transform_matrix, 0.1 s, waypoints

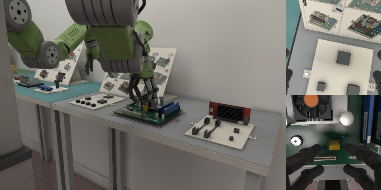R 450 -11 957, 7 -2 -100, 0 -100 2, 32, tips 18 -24 147, 18 24 146, -18 23 146, -18 -23 146. L 565 335 1020, 42 8 -90, 18 -98 0, 126, tips 19 74 146, 18 -74 146, -18 -74 146, -18 74 146. Base. Camera -232 -488 1192, 79 56 -25, 58 -82 1
right matrix: 0.998 -0.001 0.066 0.450 0.000 -1.000 -0.017 -0.011 0.066 0.017 -0.998 0.957; gripper: 0.032; thumb: 0.018 -0.024 0.147; index: 0.018 0.024 0.146; middle: -0.018 0.023 0.146; ring: -0.018 -0.023 0.146
left matrix: 0.890 0.178 0.421 0.565 0.161 -0.984 0.077 0.335 0.427 0.000 -0.904 1.020; gripper: 0.126; thumb: 0.019 0.074 0.146; index: 0.018 -0.074 0.146; middle: -0.018 -0.074 0.146; ring: -0.018 0.074 0.146
base: 0.000 0.000 0.000

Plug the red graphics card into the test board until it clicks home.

right matrix: 0.998 -0.001 0.064 0.450 0.000 -1.000 -0.019 -0.011 0.064 0.019 -0.998 0.963; gripper: 0.033; index: 0.018 0.024 0.147
left matrix: 0.891 0.180 0.417 0.565 0.163 -0.984 0.077 0.334 0.425 -0.001 -0.905 1.020; thumb: 0.019 0.074 0.147
base: 0.000 0.000 0.001
